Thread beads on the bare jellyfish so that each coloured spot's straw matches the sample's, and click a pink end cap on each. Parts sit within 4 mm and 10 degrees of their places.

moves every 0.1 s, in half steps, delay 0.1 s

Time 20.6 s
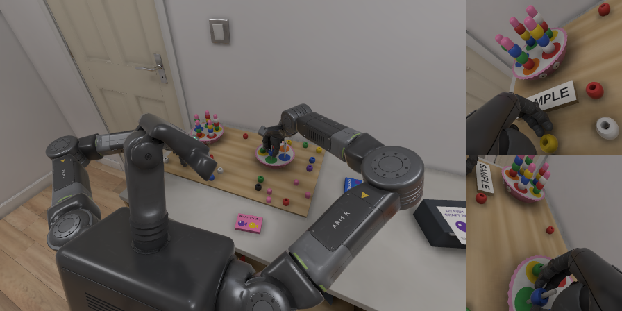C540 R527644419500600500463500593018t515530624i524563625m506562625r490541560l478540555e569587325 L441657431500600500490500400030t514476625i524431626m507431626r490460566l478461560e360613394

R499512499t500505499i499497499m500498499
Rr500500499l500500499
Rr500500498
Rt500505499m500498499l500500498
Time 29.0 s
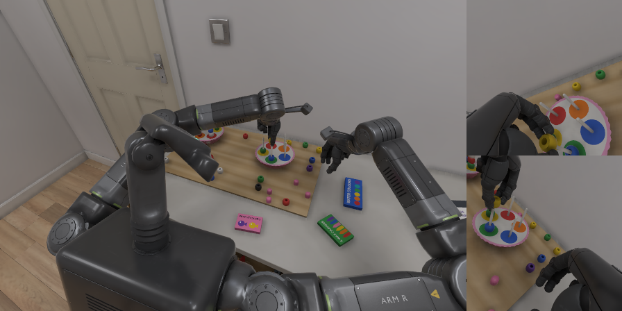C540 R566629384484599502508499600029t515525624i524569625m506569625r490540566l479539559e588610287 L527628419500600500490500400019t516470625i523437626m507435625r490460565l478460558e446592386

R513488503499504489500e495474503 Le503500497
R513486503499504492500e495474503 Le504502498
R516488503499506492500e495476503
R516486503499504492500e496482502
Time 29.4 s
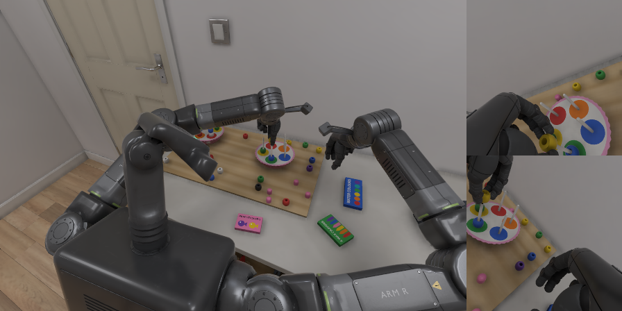C540 R570627385492600501510500599029t515525624i524569625m506569625r490540566l479539559e587604288 L527628418500600500490500400019t516470625i523437626m507435625r490460565l478460558e445591386

R513486501499504492500e496482499
R510490498498504493500e496484502
R507490498e497488500
R506492500500502497500e497490503
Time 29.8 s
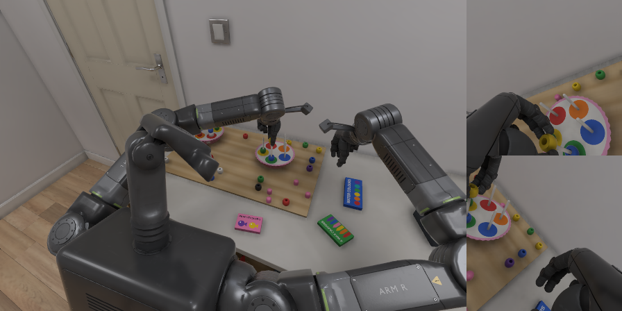C540 R574625386498600500514500599029t515525624i524569625m506569625r490540566l479539559e586600288 L527628419500600500490500400019t516470625i523437626m507435625r490460565l478460558e445591386

R504494498500502497500e499496501
R501496499500502497500e499496501
hold
hold
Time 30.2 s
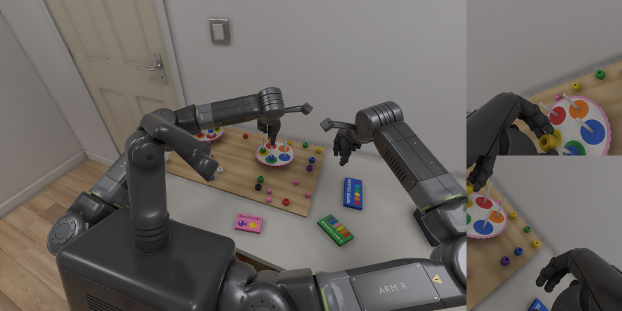C540 R575624386500600500515500599029t515525624i524569625m506569625r490540566l479539559e585598287 L527628419500600500490500400019t516470625i523437626m507435625r490460565l478460558e445591386

hold
hold
hold
Re494480495
Re490466491
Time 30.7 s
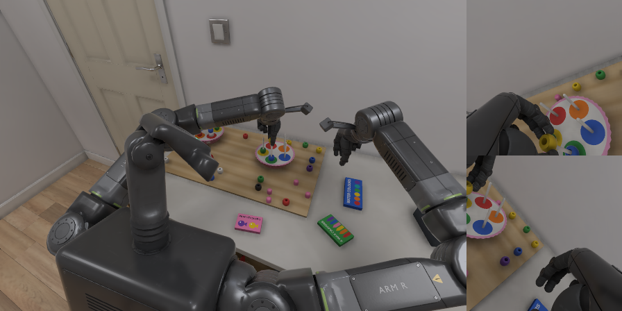C540 R575624386500600500515500599029t515525624i524569625m506569625r490540566l479539559e585598287 L527628419500600500490500400019t516470625i523437626m507435625r490460565l478460558e445591386

Re488464492
Re487464494
Re485462492
Re484462494
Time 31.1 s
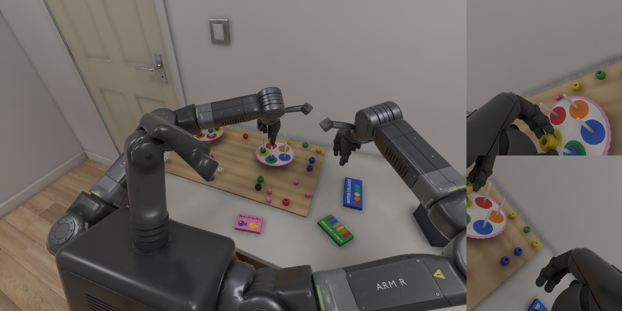C540 R575624386500600500515500599029t515525624i524569625m506569625r490540566l479539559e583590285 L527628419500600500490500400019t516470625i523437626m507435625r490460565l478460558e445591386

Re481460494
Re479458497
Re474454499
Re473454500
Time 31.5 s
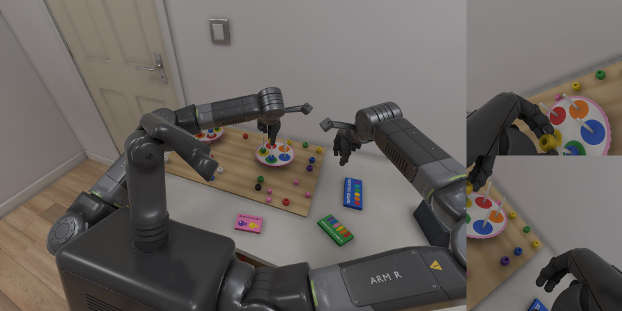C540 R575624386500600500515500599029t515525624i524569625m506569625r490540566l479539559e578581283 L527628419500600500490500400019t516470625i523437626m507435625r490460565l478460558e445591386

Re470454503
Re475462504
R499496499
hold
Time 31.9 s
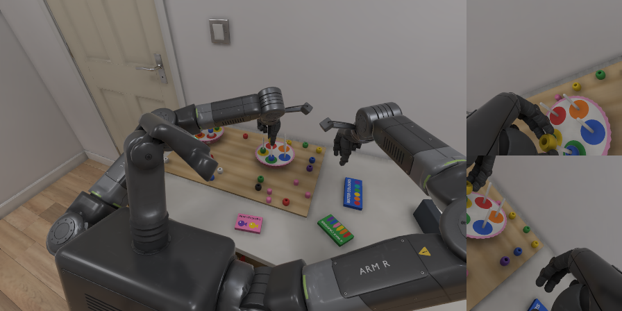C540 R575624386500600500515500599029t515525624i524569625m506569625r490540566l479539559e572571283 L527628419500600500490500400019t516470625i523437626m507435625r490460565l478460558e445591386

hold
hold
hold
R495502472 L497504497
R498506442 L496512496
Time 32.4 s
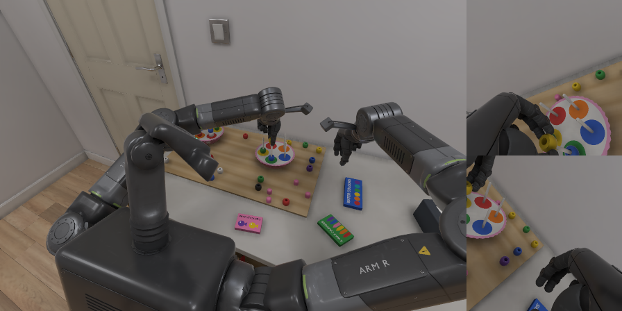C540 R575624386500600500515500599029t515525624i524569625m506569625r490540566l479539559e572571283 L527628419500600500490500400019t516470625i523437626m507435625r490460565l478460558e445591386

R500510415e512534420 L496516496
R500512401 L497520497
R497512407 L499524499
R498510418e517576430 L497526500
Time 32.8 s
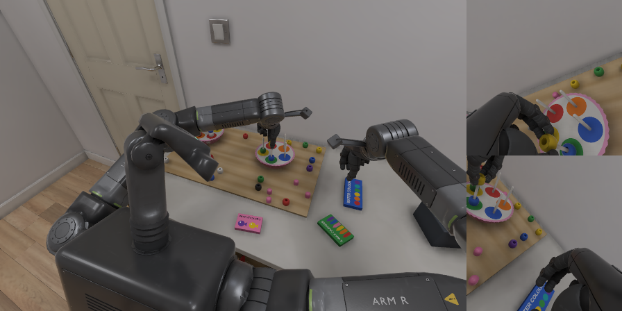C540 R576627369500600501515499599029t515525624i524569625m506569625r490540566l479539559e575579266 L527632418500600500490500400019t516470625i523437626m507435625r490460565l478460558e445593387

R498510424e512578436 L497526500
R495510427e489542437 L497526500
R497510428e463498433 L496526499
R499506432e461492436 L496522499
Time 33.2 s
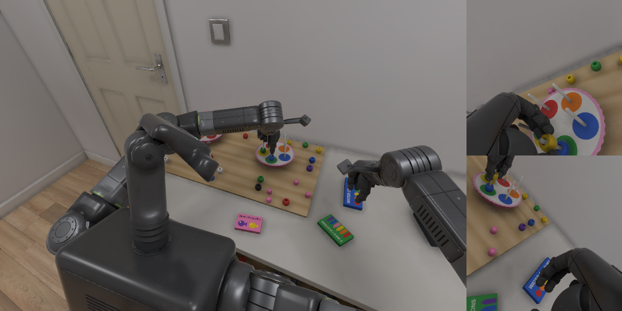C540 R576630352500600501515499599029t515525624i524569625m506569625r490540566l479539559e576593250 L527638418500600500490500400019t516470625i523437626m507435625r490460565l478460558e445596389

R498506445e471506451 L497518497t499498500
R499504462 L499512499
hold
hold
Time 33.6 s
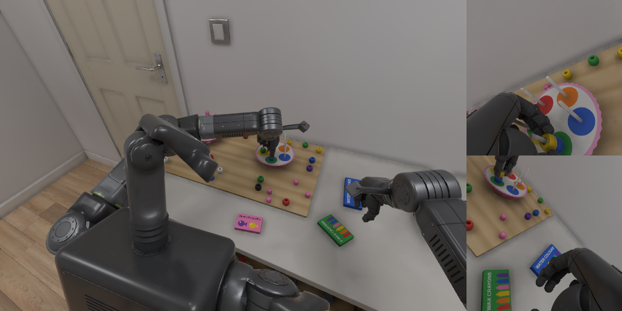C540 R576632340500600500515500599029t515525624i524569625m506569625r490540566l479539559e568592239 L527643418500600500490500400019t515470625i523437626m507435625r490460565l478460558e444598390

Lt500498499
R499498499
hold
hold
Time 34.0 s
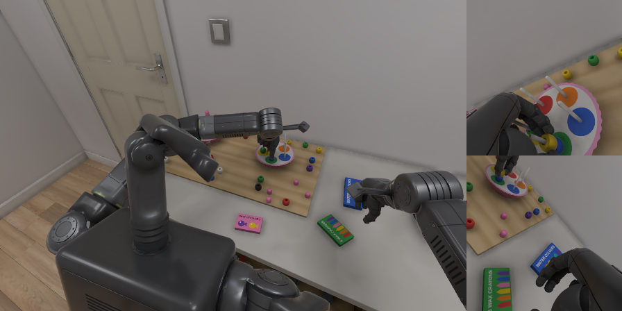C540 R576632340500600500515500599029t515525624i524569625m506569625r490540566l479539559e568592238 L527643418500600500490500400019t515470625i523437626m507435625r490460565l478460558e444598390

hold
hold
R497496500
hold
R496496499
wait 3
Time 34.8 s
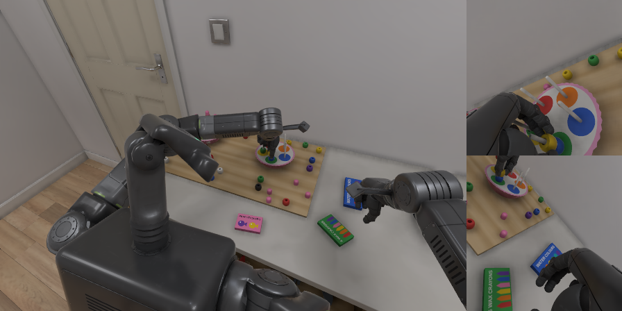C540 R576631340500600500515500599029t515525624i524569625m506569625r490540566l479539559e568592238 L527643418500600500490500400019t515470625i523437626m507435625r490460565l478460558e444598390

Re514526505
Re526552507
Re529558512
Re526554515
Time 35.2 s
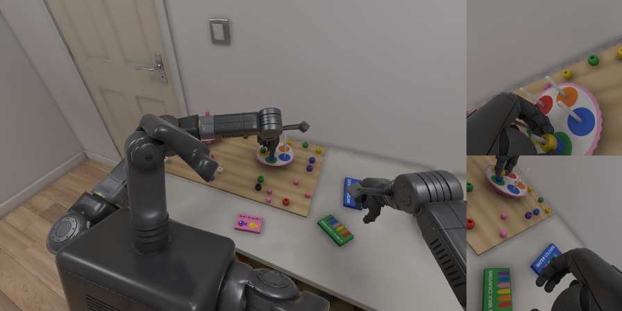C540 R576631340500600500515500599029t515525624i524569625m506569625r490540566l479539559e571597239 L527643418500600500490500400019t515470625i523437626m507435625r490460565l478460558e444598390

Re522550514
Re519544517
Re516540515
Re515536516
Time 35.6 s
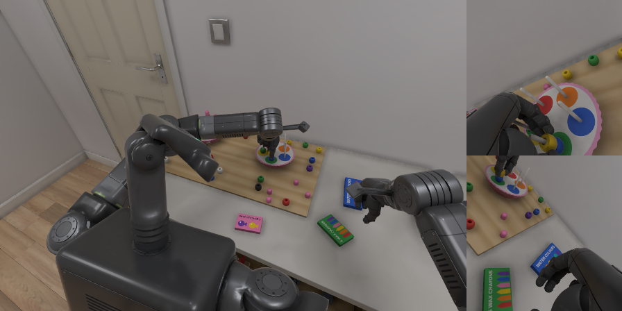C540 R576631340500600500515500599029t515525624i524569625m506569625r490540566l479539559e575608242 L527643418500600500490500400019t515470625i523437626m507435625r490460565l478460558e444598390

Re512530513
Re509522511
Re508520512
Re508522509
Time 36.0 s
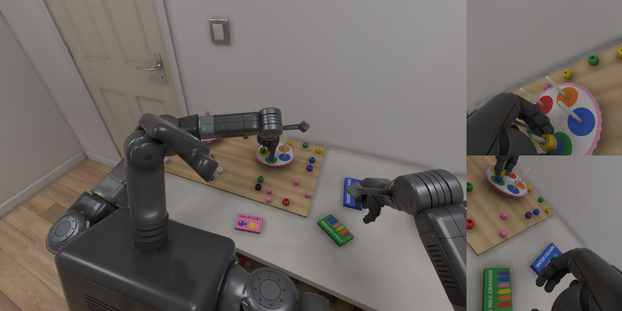C540 R576631340500600500515500599029t515525624i524569625m506569625r490540566l479539559e578615245 L527643418500600500490500400019t515470625i523437626m507435625r490460565l478460558e444598390

Re508522512
hold
Re506514508 Lt501498500
Re506516511
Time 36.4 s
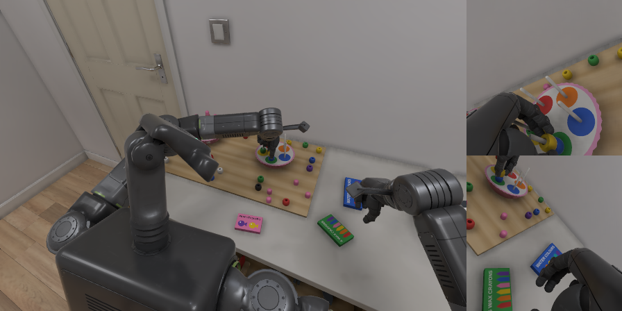C540 R576631340500600500515500599029t515525624i524569625m506569625r490540566l479539559e579619247 L527643418500600500490500400019t515470625i523437626m507435625r490460565l478460558e444598390

Re506514508
Re505512507
Re503514508 Le504504498
hold
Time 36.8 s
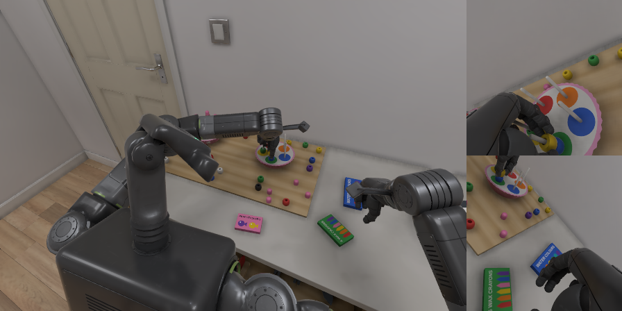C540 R576632340500600500515500599029t515525624i524569625m506569625r490540566l479539559e580622249 L527643418500600500490500400019t515470625i523437626m507435625r490460565l478460558e444598390

Re504506504
hold
hold
hold
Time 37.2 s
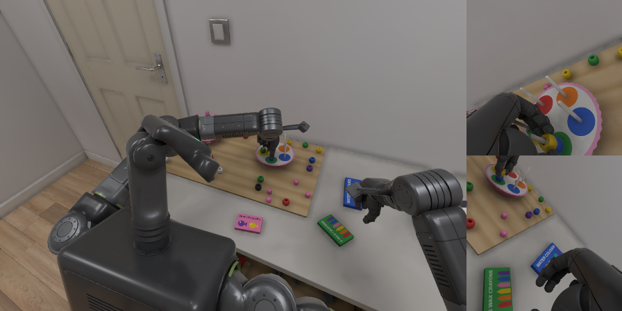C540 R576632340500600500515500599029t515525624i524569625m506569625r490540566l479539559e581624250 L527643418500600500490500400019t515470625i523437626m507435625r490460565l478460558e444599390

hold
R499492523 L499500499t500499500i500500499
R500488551 L499502499i500500499
R501490578 Lt500501500i500499500m500499500e504498496
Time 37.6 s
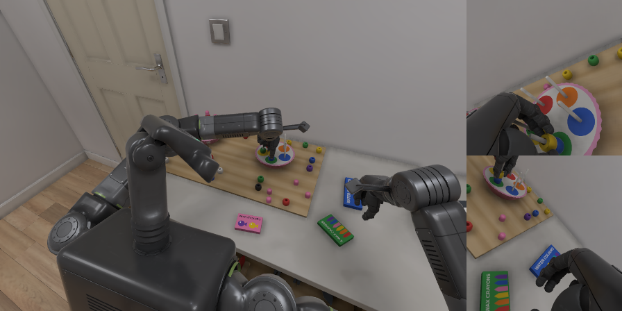C540 R576630344500600500515500599029t515525624i524569625m506569625r490540566l479539559e581623252 L527643418500600500490500400020t515470625i524437625m507435625r490460565l478460558e444599390

R502494595501502499500 L496494499t500502500i500499501m500498500
R501498602501502499500e518458582 L494470498t500502500i500498501m500497500
R499504603e514460584 L490452499t500504500i500496500m500496500
R501504605501502499500 L471440496t500504500i500495500l500500501
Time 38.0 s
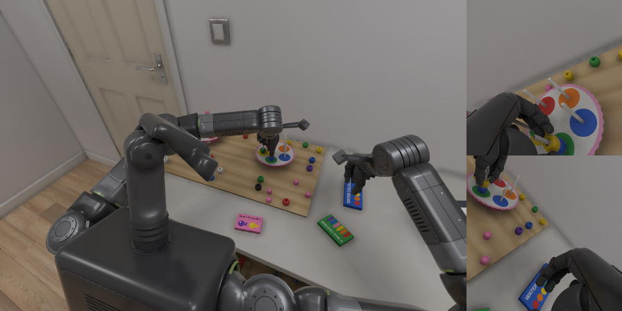C540 R576630365500600499516501599029t515525624i524569625m506569625r490540566l479539559e586614268 L527639418500600500490500400024t515472625i524435626m507433625r490460565l478460558e444597389

R501508605 L446446495500502500500r500500501
R501510605503502500500e500474588 L417468494500506500500
R501510605503502500500e493472587 L402494490500506500500
R501508605e487480590 L395516489499506501500
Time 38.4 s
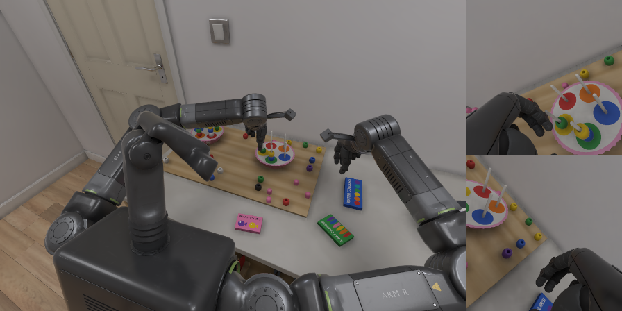C540 R577633388499600500517501599029t515525624i524569625m506569625r490540566l479539559e587607287 L513631417500600501487501401030t515476625i524431626m507430625r490460566l478460559e433591393

R504512605501502499500e480486595 L397528489497506500500e400512532
R503516602 L402540490497506500500e402514523
R502518600501502499500 L406548489500506500500
R502526600 L413554490499506501500
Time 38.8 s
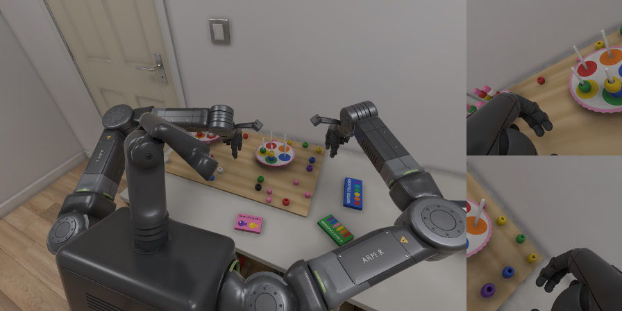C540 R578636411500600499518501598029t515525624i524569625m506569625r490540566l479539559e583603308 L491639415501600500483500401030t515476625i524431626m507430625r490460566l478460559e410593400

R502532598503502500500 L426554493499504501500
R503538591 L447546496
R503542575503502497500 L471532496500502500500
R500540548 L487516497
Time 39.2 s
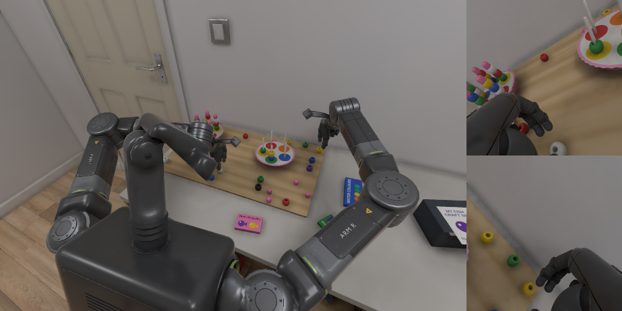C540 R578644432500600499519501598029t515525624i524569625m506569625r490540566l479539559e574606328 L478650414500600500480500402031t515476625i524431626m507430625r490460566l478460559e394600402

R500532521e484512524
R500516506
hold
R499498499
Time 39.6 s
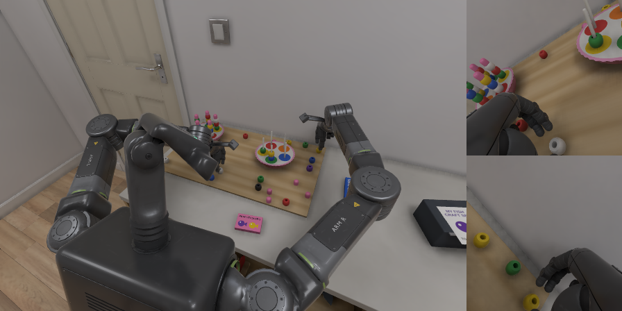C540 R579651437500600500520500598029t515525624i524569625m506569625r490540566l479539559e570608335 L477651414500600500480500402031t515476625i524431626m507430625r490460566l478460559e393601403

hold
R499500499
R499510499
R500522497
R500526497
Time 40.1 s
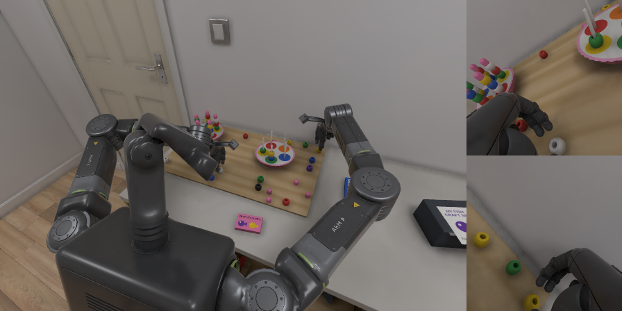C540 R579652437501600500520500598029t515525624i524569625m506569625r490540566l479539559e570609335 L477651414500600500480500402031t515476625i524431626m507430625r490460566l478460559e393601403

R500522497
R499512499
hold
hold
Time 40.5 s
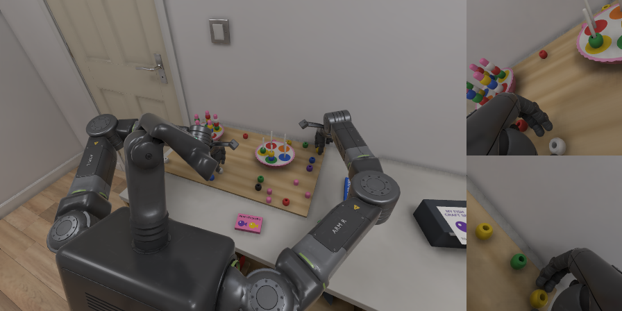C540 R579657437501600500520500598029t515525624i524569625m506569625r490540566l479539559e571611334 L477651414500600500480500402031t515476625i524431626m507430625r490460566l478460559e393601403

R497496497
hold
Rt500502500i500498500m500498500
R499498499t500504500i500496500m500496500
Rt500504500i500496500m500496500
Rt500499500i500501500m500501500
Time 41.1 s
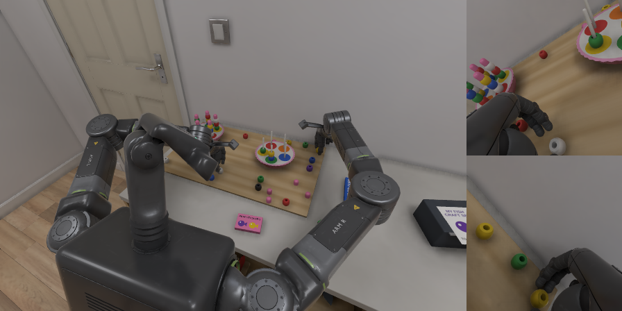C540 R579657437501600500520500598025t515526624i524567625m506567625r490540566l479539559e571612334 L477651414500600500480500402031t515476625i524431626m507430625r490460566l478460559e393601403

R497498497t501508498i499497499m500497499r500500499l500500499
Rt500501500i500498500m500498500r499500500l501500500
R497494497499502501500t500505499i500497500m500497500
R493474496t501515495i499493498m500493497r500500498l500500498
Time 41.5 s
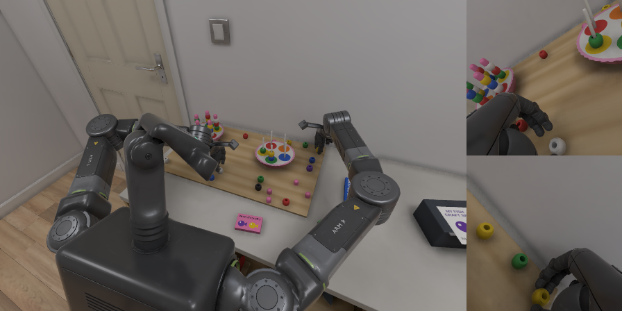C540 R579657437501600500520500598019t516531624i523564625m506565625r490540565l479539559e571612334 L477651414500600500480500402031t515476625i524431626m507430625r490460566l478460559e393601403

R483452493500504500500t503525490i498489496m499489495r500500497l500500497
R462434482501512499500t502520493i498491497m499491496
R440426474500518500500t501518494i499490497m500491497r500500497l501501498e500452484
R429428469500522500500t501516495r500500497l501501498
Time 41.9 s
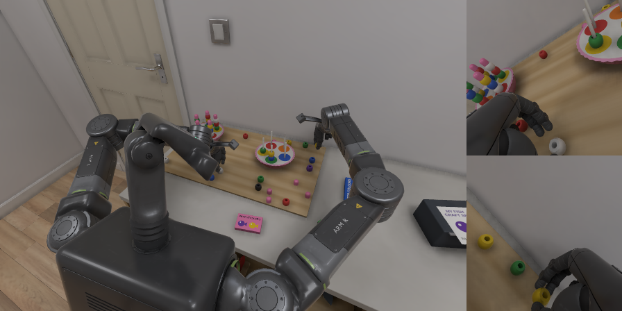C540 R575649435500600500524500597015t516533623i523563625m505564624r490540563l479539557e571607333 L477651414500600500480500402031t515476625i524431626m507430625r490460566l478460559e393601403

R422434468500524500500t501514495i499491497m500492497l501501498
R416442466500524500500t501512496i499493498m500493497r500501497l500500498
R414448464499526501500t500510497i499495499m500494498l500500498
R417456464499526501500t500509498m500495498r500501497l500500498e478460510
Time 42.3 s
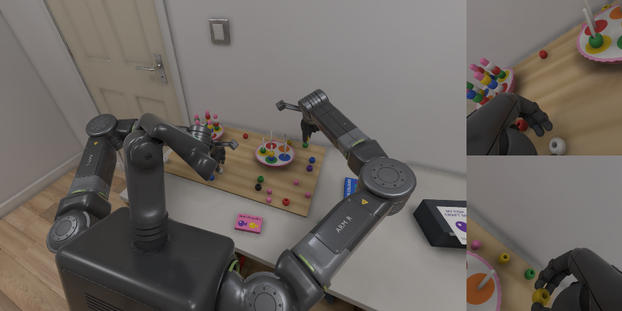C540 R558635429500600501541499591015t516533623i524563625m506563625r490540560l479540554e571597330 L477651414500600500480500402031t515476625i524431626m507430625r490460566l478460559e393601403

R422464468499524501500t500508498l500501498e474462512
R439478475500518500500i499496499m500496499r500501498e479476511
R461494484499512499500t500507498i499497499m500497499e486490509
R481500491t500506498r500501499l500501499e491494508
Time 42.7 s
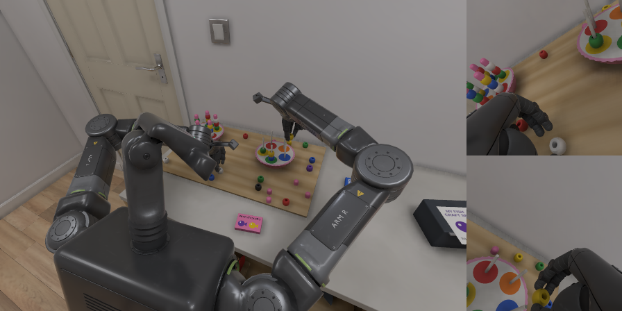C540 R542627422500600501556499583016t515532624i524562625m506564625r490541557l478541552e566589331 L477651414500600500480500402031t515476625i524431626m507430625r490460566l478460559e393601402

Rt500505499i499498499m500497499r500501499
hold
hold
Rt501507498i500497499
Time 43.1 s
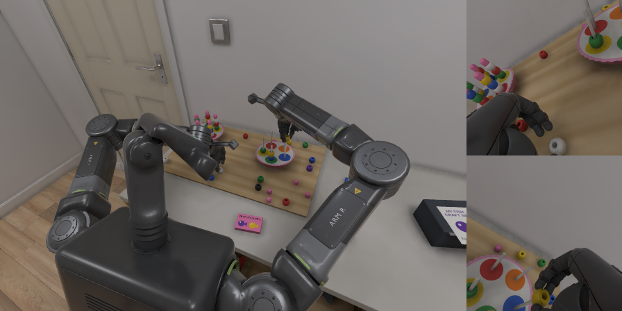C540 R540628421501600500558500581017t515531624i523563625m506564625r490542556l478542551e565588332 L477651414500600500480500402031t515476625i524431626m507430625r490460566l478460559e393601402

hold
R499500499t501508498i499496499m500496499 L499502499
R497506497 L499510499
R497514497t500508498i499495499m500495498 L499516499
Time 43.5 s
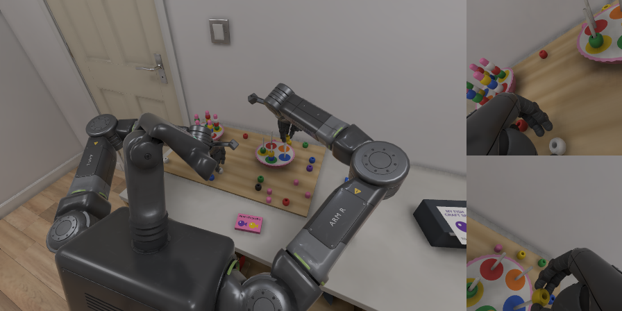C540 R540628421500600500558500581016t516532624i524563625m506564625r490543556l478542551e565588332 L477651414500600500480500402031t515476625i524431626m507430625r490460566l478460559e393601403

R499520499 L500518500
R499530499501500501500i500496499 L500516500
R499546499t500507498m500496499 L499516499
R499558499t500506498m500497499 L500510497
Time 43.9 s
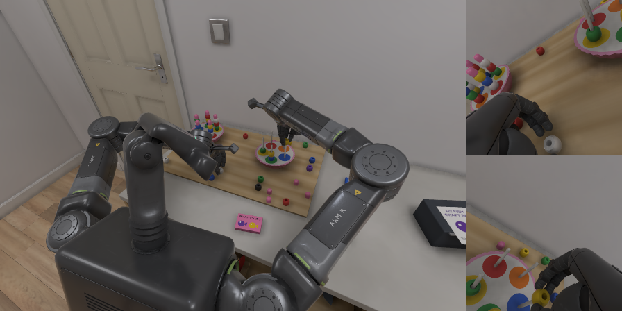C540 R540633421500600500558500581016t515532624i524563625m506563625r490543556l478542551e566590332 L477656414500600500480500402031t515476625i524431626m507430625r490460566l478460559e393604403

R499560499i499497499
R499550499t501506499e503518505 L499498499
R499530499r499500501l501499501
R499510499500500500500
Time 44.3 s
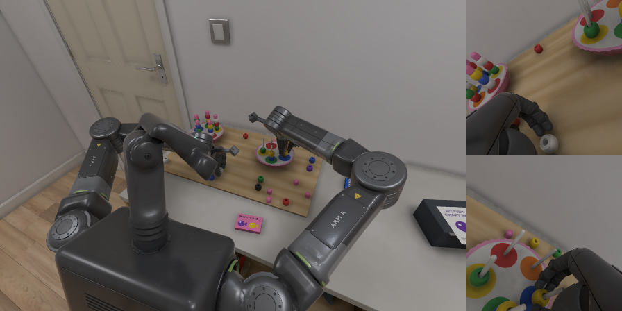C540 R540646421500600500558500581017t515531624i524562625m506564625r490543556l478542551e568596333 L477657414500600500480500402031t515476625i524431626m507430625r490460566l478460559e393605403

hold
Rt500505498i500498499
Rt500504499i500498500m500498500
Ri500499500r500500501l500500501
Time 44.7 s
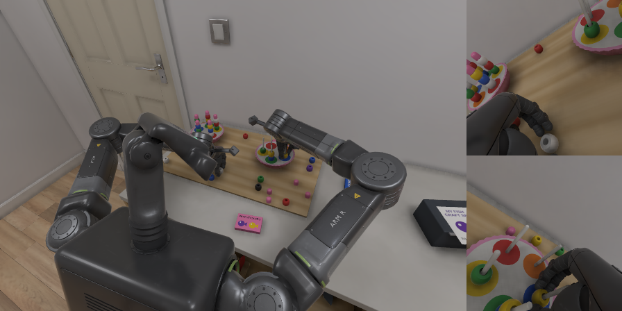C540 R540648421500600500558500581017t515531624i524563625m506563625r490542557l478541552e568596333 L477657414500600500480500402031t515476625i524431626m507430625r490460566l478460559e393605403

Rt500507499i499497500m500497499
Rt500506498
Rt500504499i499498499m500498499 L500498497
Rt500502499i500499499r500500501
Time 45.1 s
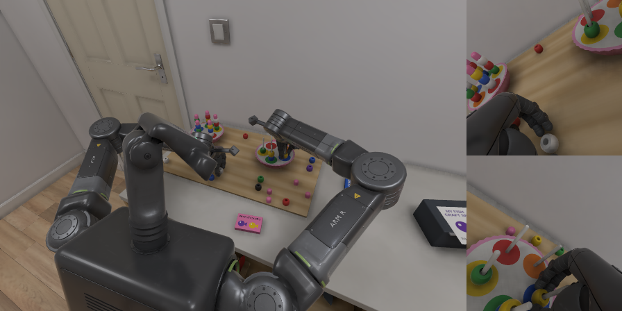C540 R540648421500600500558500581017t515531624i523563625m506564625r490542558l478541552e568596333 L477657414500600500480500402031t515476625i524431626m507430625r490460566l478460559e393605403

Rm500499500r500499502l501499501
Rt501503499m500499499l501499502
Rt501506499i499498500m500497499
Rt501505499m500498499r500500499l500501500 Lt500494500i500505500m500503500
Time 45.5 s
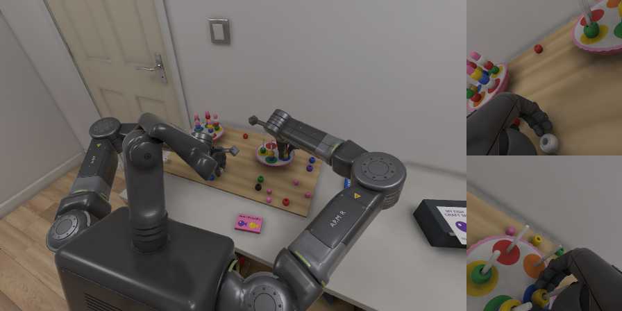C540 R540648421500600500558500581018t515531624i524563625m506564625r490541559l478540554e568596333 L477657414500600500480500402031t515476625i524431626m507430625r490460566l478460559e393605403

Rt500501500i500499500m500499500r500500499l500500499 Li500506500m500505500
R499500499t500499500i500500499m500501500 L499500499t500495499i500505499m500505500
Rt500498500i500501499m500502500 Lt500493498i500504499m499503499r500500499
R501498496t500498500i500503500m500502500 Lt500499500i500501500m500502500r500499500
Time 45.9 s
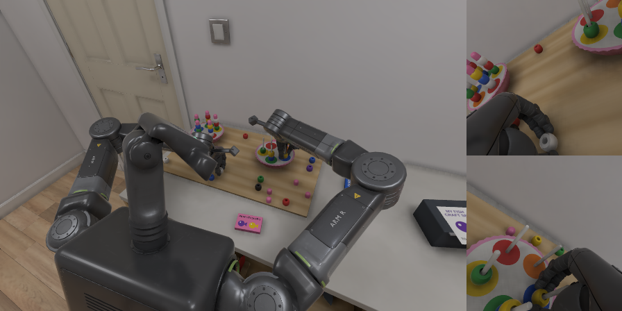C540 R540648421500600500558500581018t515530624i523563625m506564625r490541559l478540553e568596333 L477657414500600500480500402021t515471625i524436626m507435626r490460566l478460559e393605403

R519492487t500497500i500503500m500503500 Li500501500
R541488478t500497500i500503500m500503500r500500502l500500501 L500494500r500500501
R561486461500502500500t500497500i500502500l501499502 L505472507t500499499e505482497
R572488443500504500500i500502501r500498503l501499504 L514448518500504500500t500498499
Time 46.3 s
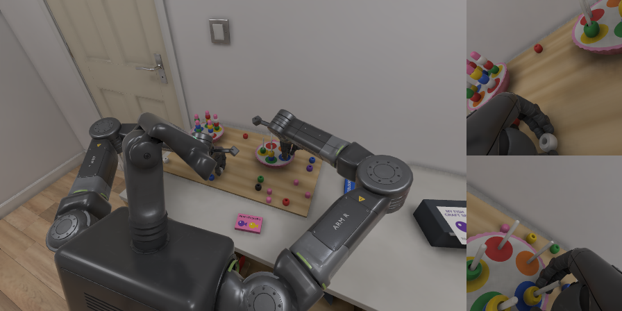C540 R544647419500600500558500581025t515527624i523566625m506568625r490541559l478540553e571597329 L477657414500600500480500402020t515471625i524436626m507436626r490459566l478460559e393605403

R569492428500504500500m500501500r500498503l501499504e543504421 L532430531500510500500m499502499
R554496417500504500500t500499500r500499503l500500504 L549424544500514500500
R534498407500506500500l500500502 L567426545500516500500
R512502401499506499500r500500502 L578436542500518500500t500498499
